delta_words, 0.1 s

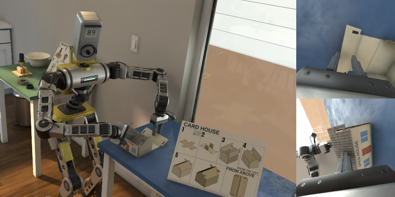R 0 864 1484, 61 46 64, -32 89 -34, 0. L 151 921 1646, -6 100 -7, -68 -9 -72, 36. Base. Camera 1747, 4 39 92, 99 -11 0

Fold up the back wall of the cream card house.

R down 4 away 2 tipleft 1 L right 9 down 14 away 8 tipaway 0 close 1 B500500500
